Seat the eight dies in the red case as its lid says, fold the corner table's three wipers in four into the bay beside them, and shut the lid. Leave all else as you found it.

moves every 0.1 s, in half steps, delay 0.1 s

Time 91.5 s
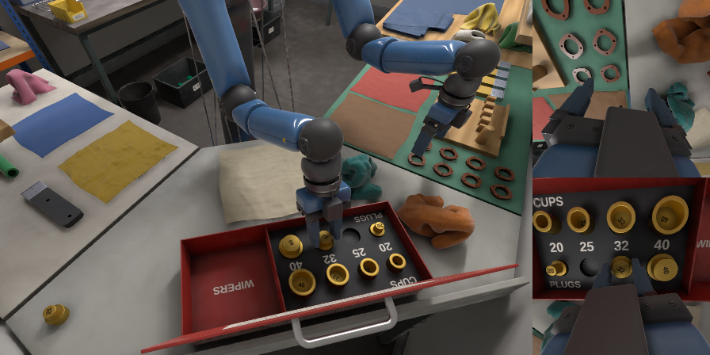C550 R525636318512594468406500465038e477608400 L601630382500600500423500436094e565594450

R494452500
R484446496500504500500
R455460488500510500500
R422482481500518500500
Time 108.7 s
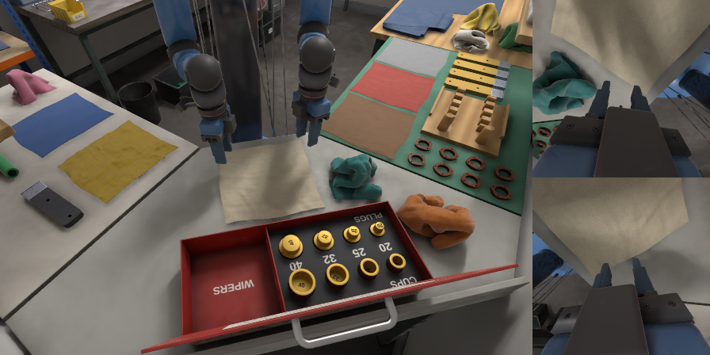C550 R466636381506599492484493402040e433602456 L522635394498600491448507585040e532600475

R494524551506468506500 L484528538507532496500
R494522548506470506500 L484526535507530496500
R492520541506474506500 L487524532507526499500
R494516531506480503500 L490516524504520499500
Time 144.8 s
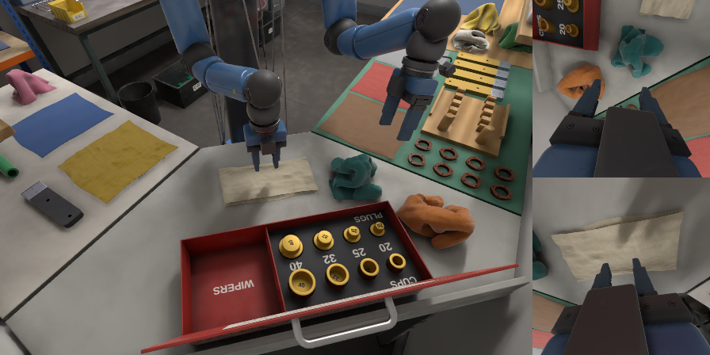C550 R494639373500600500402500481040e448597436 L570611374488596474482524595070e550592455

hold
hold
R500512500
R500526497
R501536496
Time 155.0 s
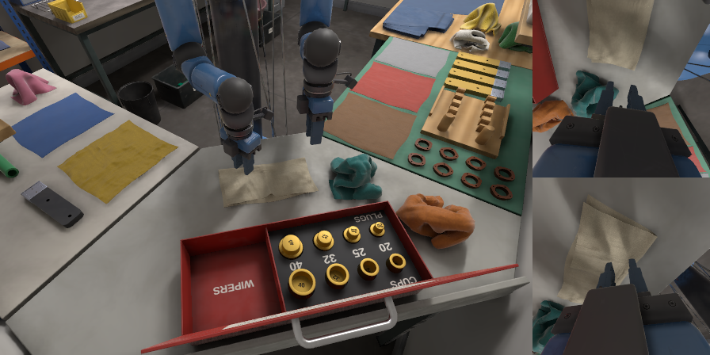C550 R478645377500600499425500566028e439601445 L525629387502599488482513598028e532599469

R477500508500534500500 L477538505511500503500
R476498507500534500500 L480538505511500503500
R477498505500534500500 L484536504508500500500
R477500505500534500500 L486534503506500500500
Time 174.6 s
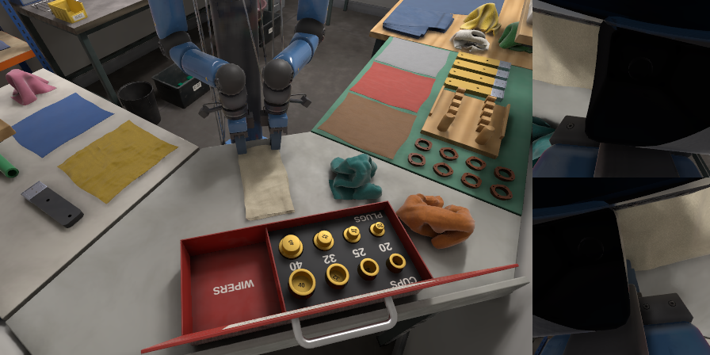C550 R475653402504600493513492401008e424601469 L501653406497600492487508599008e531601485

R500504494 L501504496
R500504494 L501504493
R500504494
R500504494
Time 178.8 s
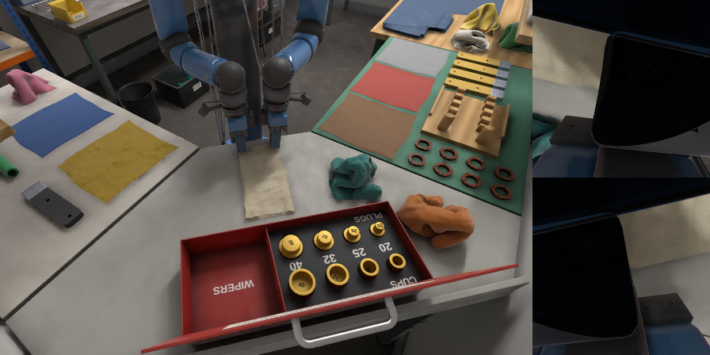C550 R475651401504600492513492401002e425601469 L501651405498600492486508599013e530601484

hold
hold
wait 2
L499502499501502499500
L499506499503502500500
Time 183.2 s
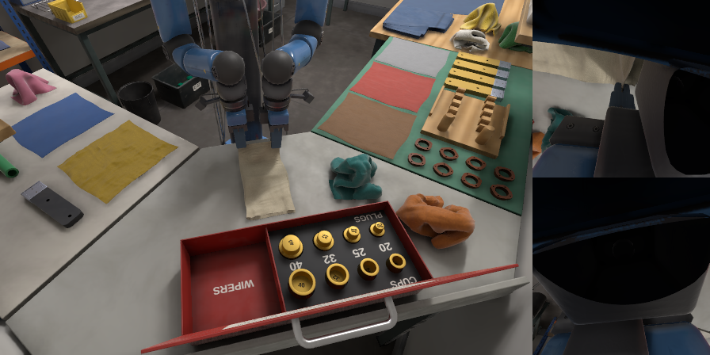C550 R476643397504600493513492401002e428602464 L501643397498600491487509599002e528600476

R497516523490500498500 L497514523486500497500
R495520530487500498500 L495514527483500497500
R494520531486500500500 L495514530483500497500
R495516530487500498500 L497514528483500497500
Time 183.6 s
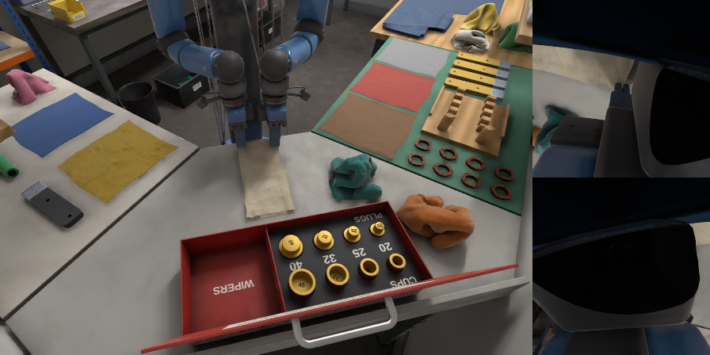C550 R475647402505599484513484402002e422601471 L500646402500598481487519597002e530601485

R495512527489500497500 L497512525484500498500
R495510524490500498500 L497508523487500498500
R495508524490500498500 L497506523489500500500
R494506523490500498500 L497504523489500500500
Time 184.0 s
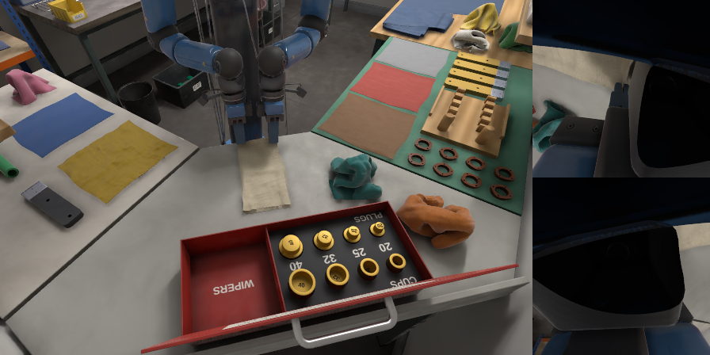C550 R474649408506597476512475404002e414598477 L499649408501595470487530595002e534602495

R496504521490500498500 L497502523487500498500
R497504523492500500500 L497502523489500497500
R495504524492500500500 L495502524489500497500
R494502523490500498500 L497502523490500498500
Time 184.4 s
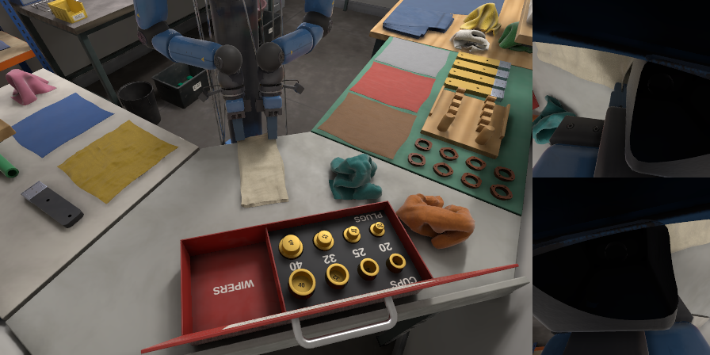C550 R474650413507595469512469406002e406596479 L499649413503592462488538592002e539601502

R496502518490500498500 L497502520489500500500
R496502516493498499500 L497500517490500498500
R498502510 L500500511
hold
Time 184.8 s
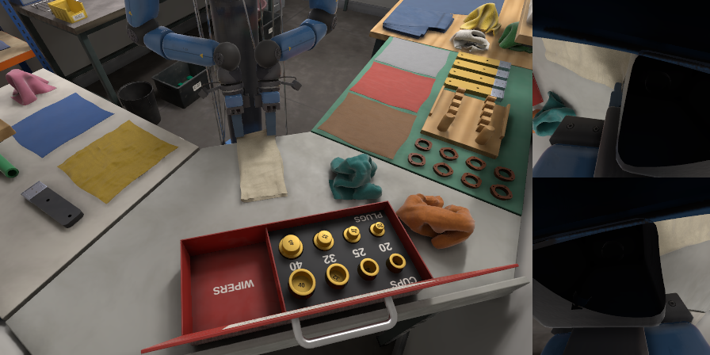C550 R473651417509593464513463408002e399594478 L498650417503589455488545589002e544600507

L500500500
hold
hold
L499496504499500501510
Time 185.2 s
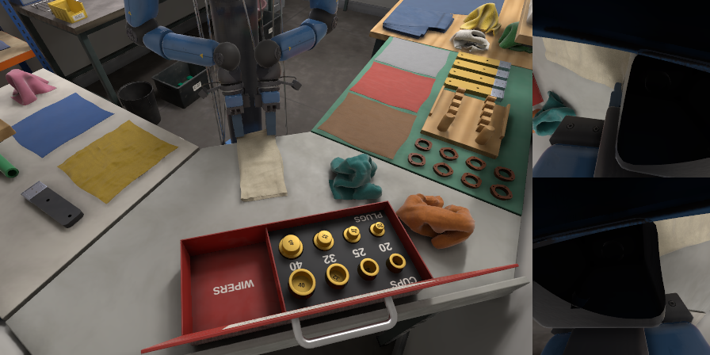C550 R473651417509593464513463408002e399593478 L498650417503589455488545589002e544600507

L500492508499500501523
L500492511
L498496510500500500536
L498500510
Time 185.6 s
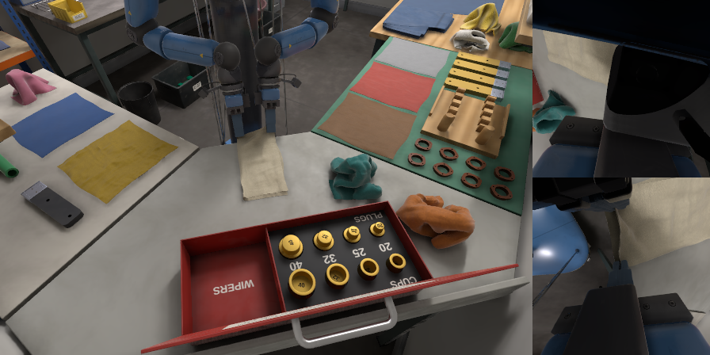C550 R473651417509593464513463408002e399593478 L498648419503589455488545588006e545600508

L498502513499500499537
L498506513
R500498500 L498510513500500500500
L498514510
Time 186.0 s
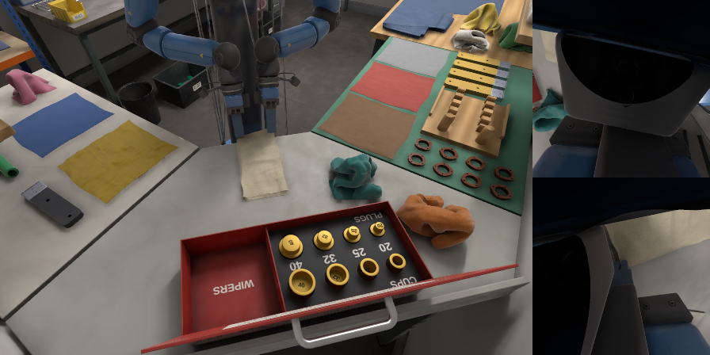C550 R473651417509593464513463408002e399593478 L497649421503589455488545588050e547600509

L499518504
L500518500
L500514500
L500508500
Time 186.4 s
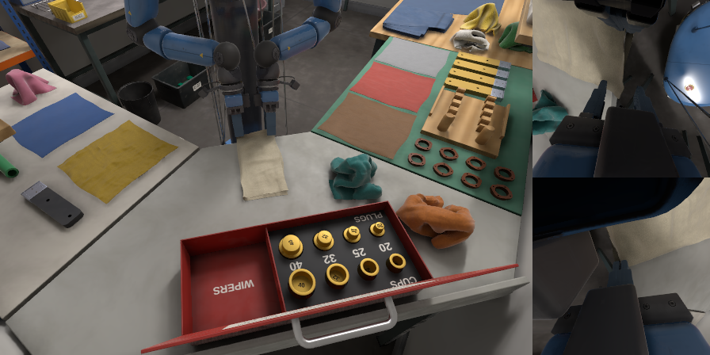C550 R473651417509593464513463408002e399593478 L497653422503589455488545588050e547600510

hold
hold
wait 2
L499500490
L499500482500500500496
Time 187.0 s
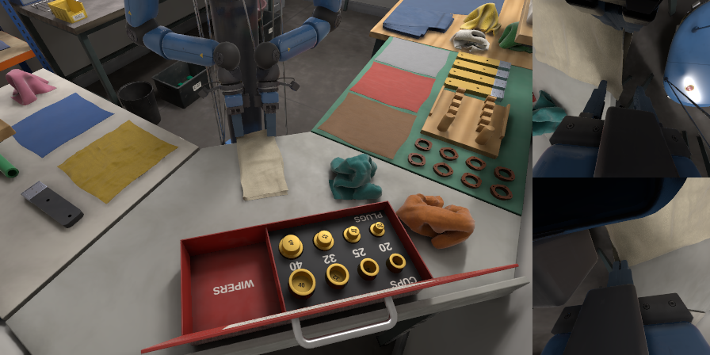C550 R473651417509593464513463408002e399593478 L497654422503589455488545588050e547600510

L500500480
L502500482500500500490
L503498483
L503496486500500500481
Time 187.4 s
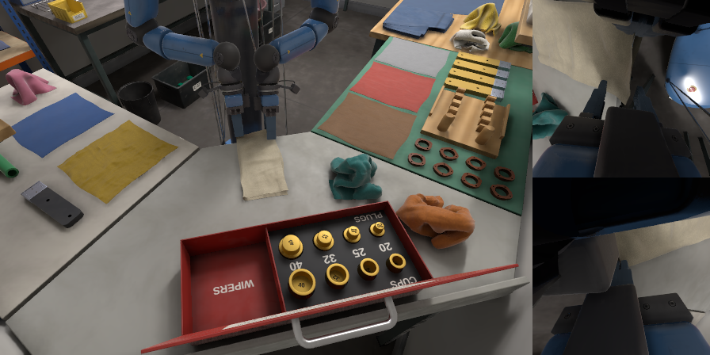C550 R473651417509593464513463408002e399593478 L497654418503589455488545588049e545600508

L502494490
L499494496500500500490
L500492500
L500492503500500500490
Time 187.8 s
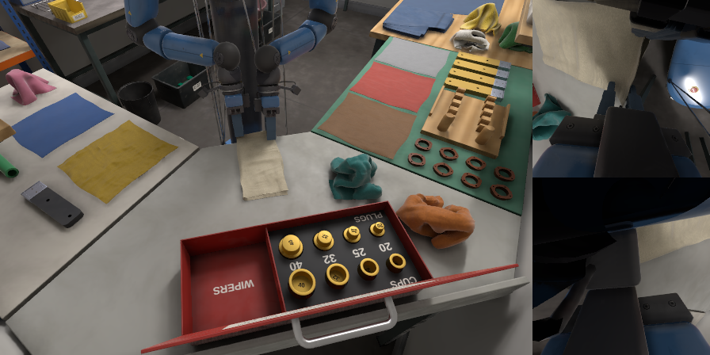C550 R473651417509593464513463408002e399593478 L498653416503589455488545588020e543601507

L500494506
L500496508500500500494
L498498510500500500494
L497498508
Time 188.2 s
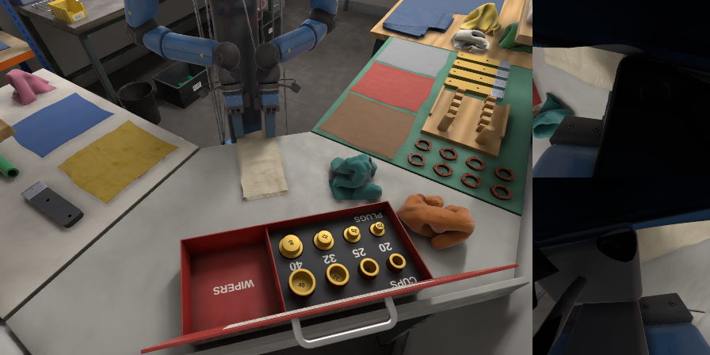C550 R473651417509593464513463408002e399593478 L498652417503589455488545588006e544600507

L499498504
hold
L500500500500500500490
hold
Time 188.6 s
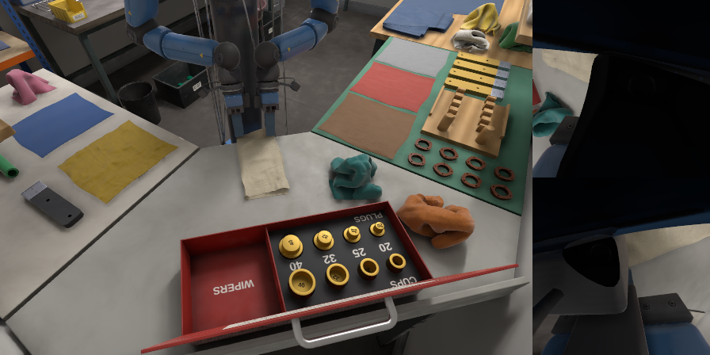C550 R473651417509593464513463408002e399593478 L497651418503589455488545588006e545600508

hold
R503488492497500500500 L501490493
R504474482 L504478482
R506460472494500500500 L506466472500498500500
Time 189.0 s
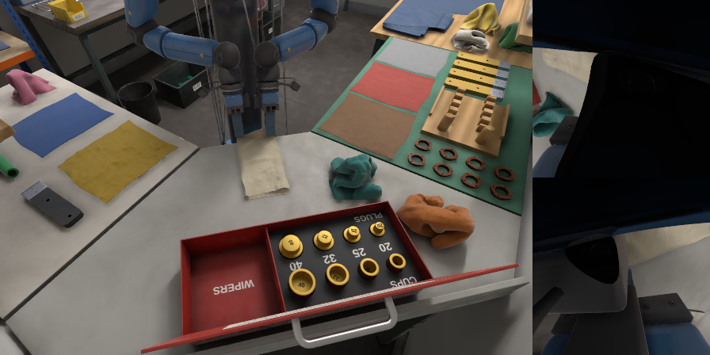C550 R473650416509593463513462408002e399594478 L497651418503589455488545588005e544600507

R509450463492498500500 L507456465500496500500
R510444459492496500500 L509452461
R508444459493496499500 L509452461499498499500
R510444459493498499500 L510452459499496499500
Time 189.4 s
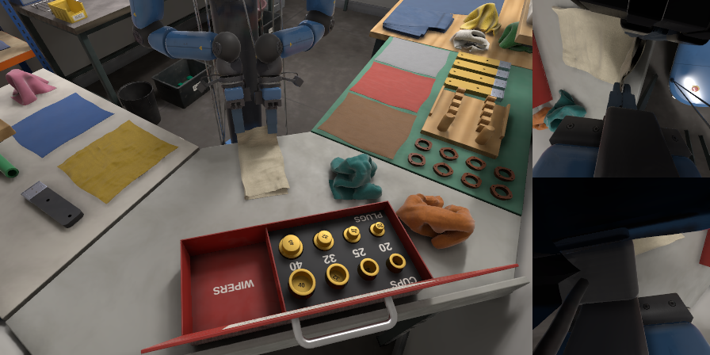C550 R475639409510591459514458410002e404595479 L499642410504589455487545588005e540601503

R513444456492498500500 L513450459499496499500
R519440451490496498500 L516444456494496497500
R525434445489494497500 L519438454490494498500
R526432444486494497500 L523434452489492497500
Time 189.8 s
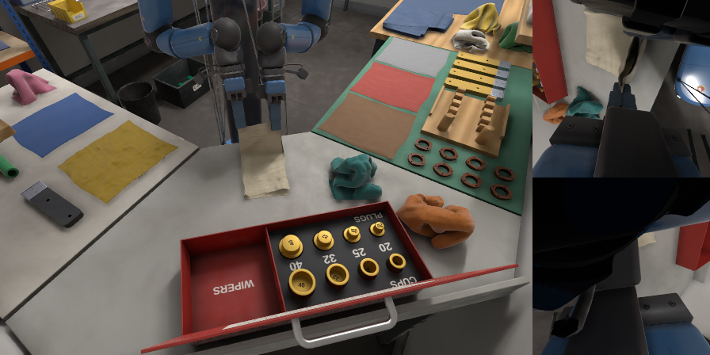C550 R478627399512588454516453413002e413598476 L502630401506588453485547587005e535602496

R526432444487494498500 L525432451487492496500
R525432442489494497500 L525434451487494496500
R525432442487494496500 L523434452489494497500
R528432442486494497500 L525432451489494497500
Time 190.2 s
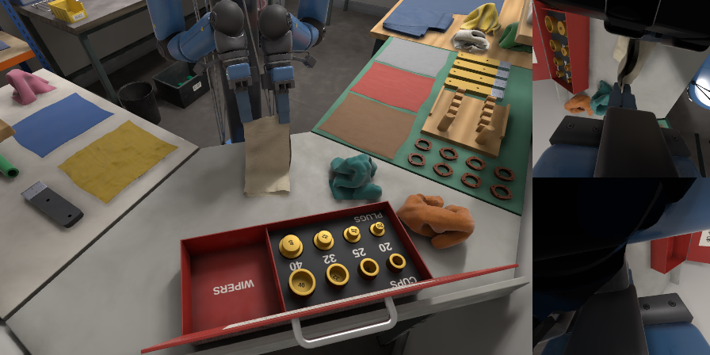C550 R483611386516583447519445419002e424601467 L507616390510584446481555581005e531602487

R528432442487492498500 L526432452486494497500
R529434444489492497500 L527434454486492497500
R530434445490494496500 L529436452489492497500
R536436445492492497500 L533436454492492497500
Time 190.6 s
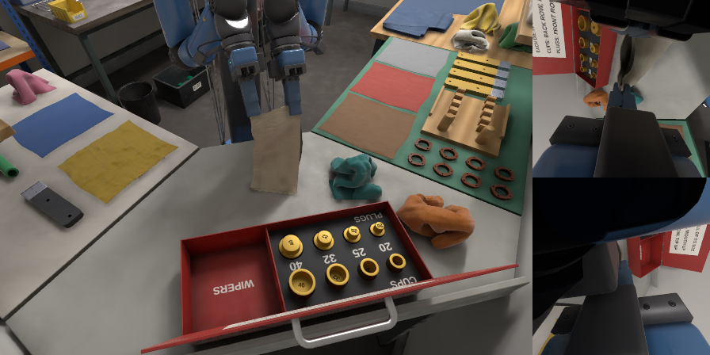C550 R489597374521578441522437425002e436602455 L512601379515578439479563575005e527600477

R539438445492492497500 L536436454493492496500
R542438448492492497500 L537438455493490496500
R542438448493490499500 L537438455493490499500
R543438447493490499500 L537438455493492499500
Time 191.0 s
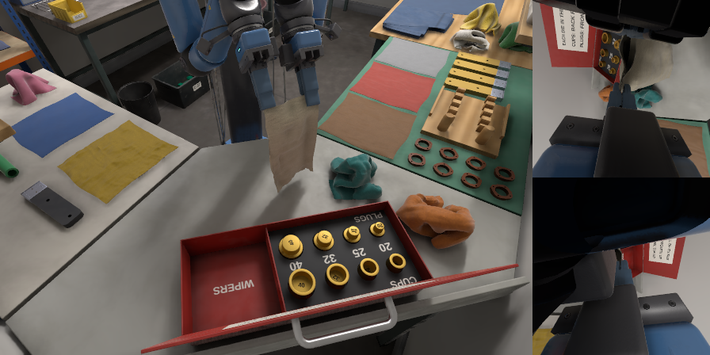C550 R497583362526574438525433430002e448598440 L520587369521574436475567570005e525596464

R542438448493492496500 L537440455493492496500
R540440450493492496500 L537442458493490496500
R537444452493492499500 L534446461493492499500
R529458464494494497500 L524458471496494499500
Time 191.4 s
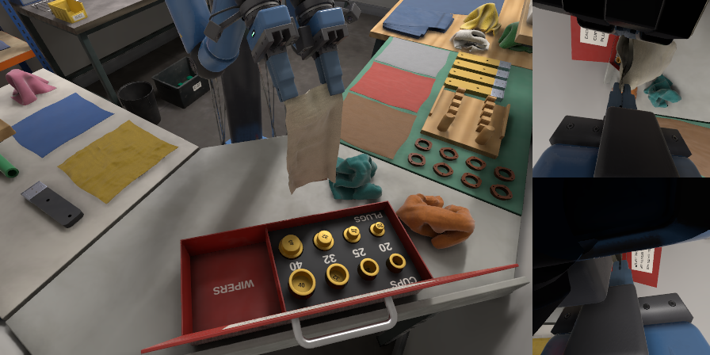C550 R507569350532570436528429435002e458591426 L528574359526570434472571565005e525591451

R519472476496496499500 L516472482496496499500
R507484490 L509484492
hold
hold
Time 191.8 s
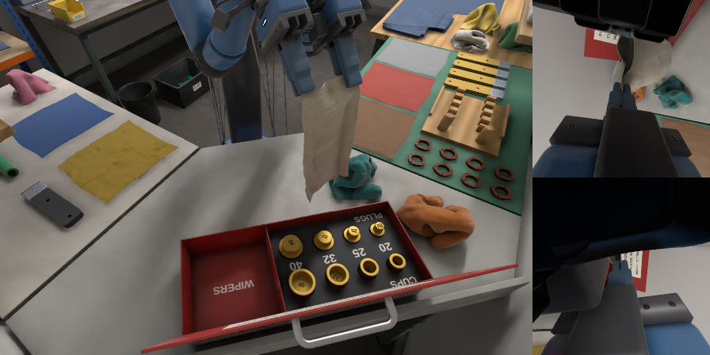C550 R511563344534568435530427438002e462587419 L533567354529568433471573562005e525587445

hold
hold
hold
hold
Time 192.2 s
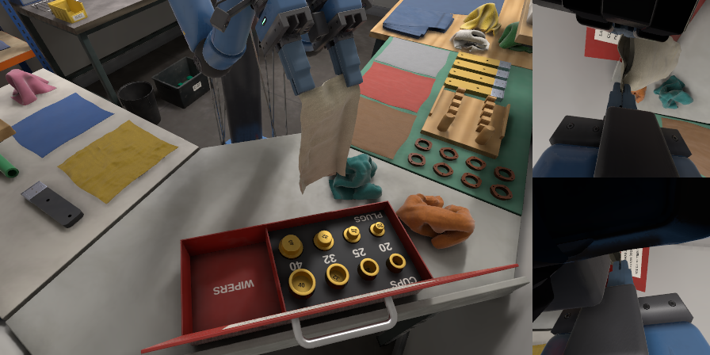C550 R511563344534568435530427438002e462587419 L532567354529568433471573562005e525587445

hold
hold
hold
hold
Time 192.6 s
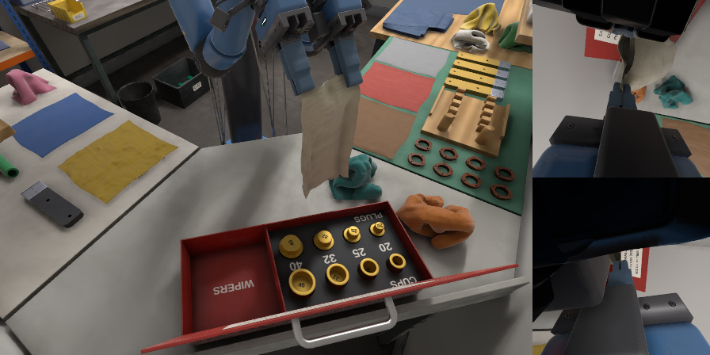C550 R511563344534568435530427438002e462587419 L532567354529568433471573562005e525587445

hold
hold
hold
hold
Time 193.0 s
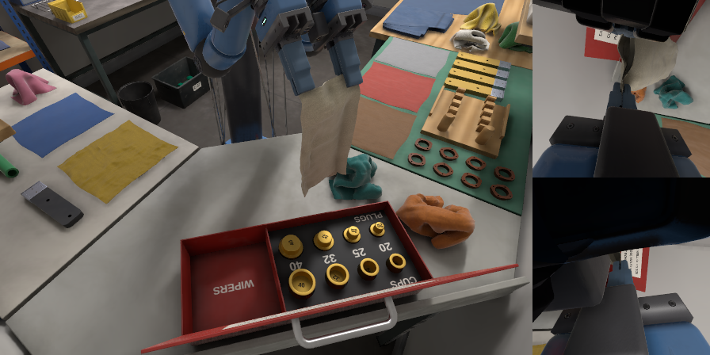C550 R511563344534568435530427438002e462587419 L532567354529568433471573562005e525587445

hold
hold
hold
hold
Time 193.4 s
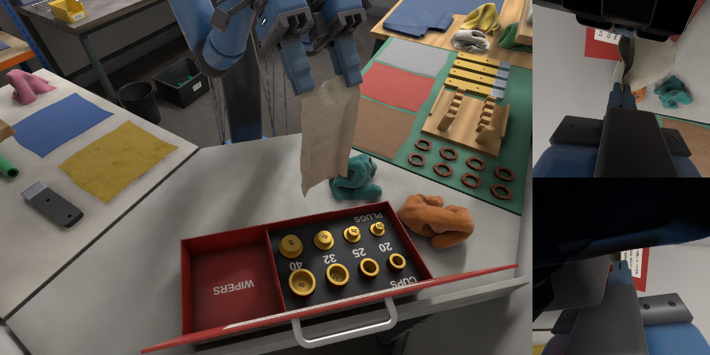C550 R511563344534568435530427438002e462587419 L532567354529568433471573562005e525587445

hold
hold
hold
hold
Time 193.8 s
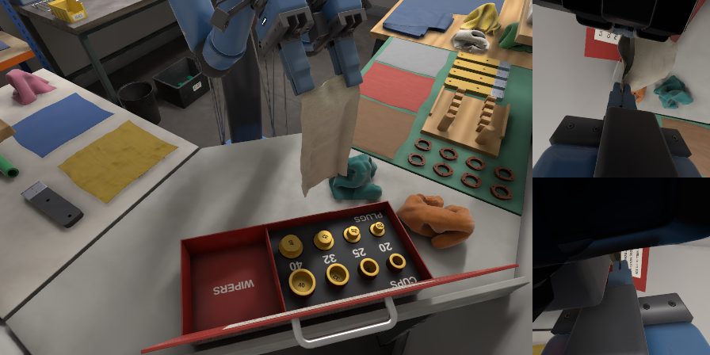C550 R511563344534568435530427438002e462587419 L532567354529568433471573562005e525587445

hold
hold
hold
hold
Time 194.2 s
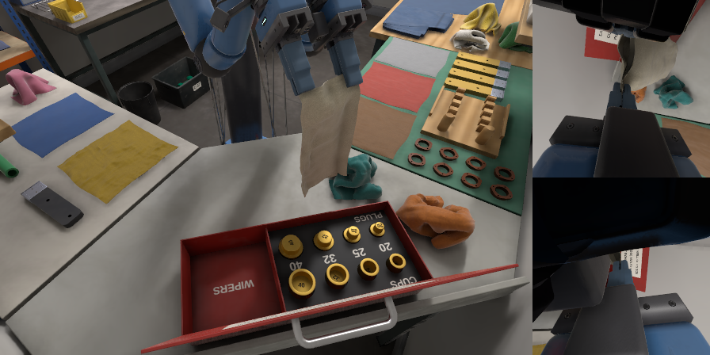C550 R511563344534568435530427438002e462587419 L532567354529568433471573562005e525587445

hold
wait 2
B502498495
B506492480
B512484462
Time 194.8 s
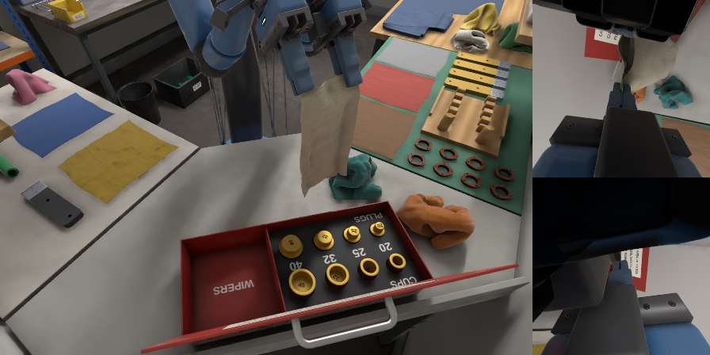C550 R510563344534568435529427438002e462587419 L532567354528568432471573562005e525587445

R493502493501498499500 B516477449
B518474443
B517474444
B514479452
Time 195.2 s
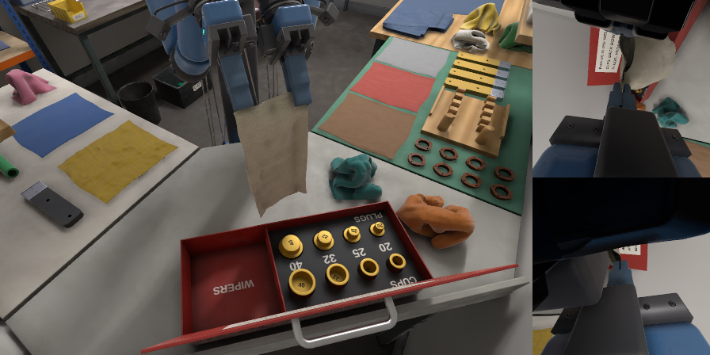C550 R482563331525569432521427434002e444587413 L505567338518568429480573565005e510587430

B509486467
B503495485
hold
hold
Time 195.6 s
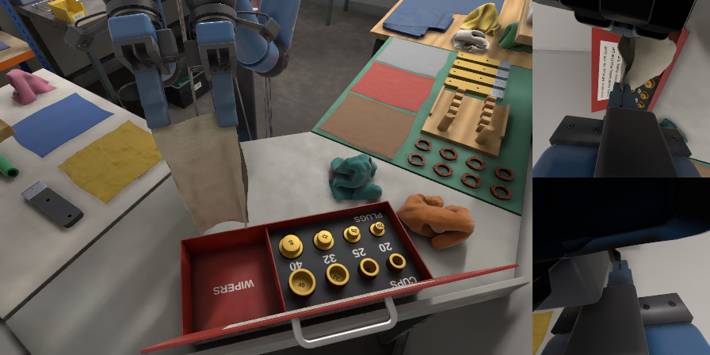C550 R457563325518569429513427433002e430587411 L481567330512568428488573567005e498587420

hold
hold
hold
hold
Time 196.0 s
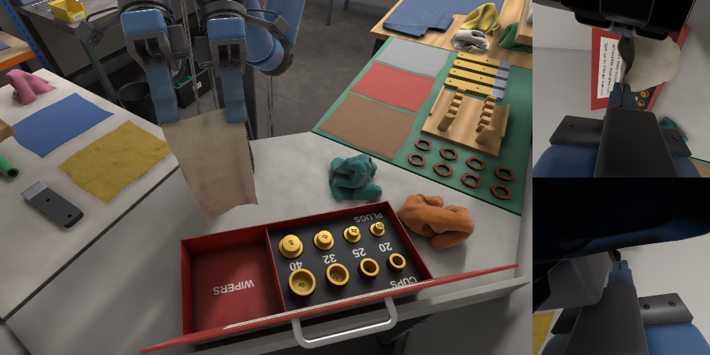C550 R461563326517569429514427433002e432587411 L484567331511568428487573567005e499587421

hold
hold
hold
hold
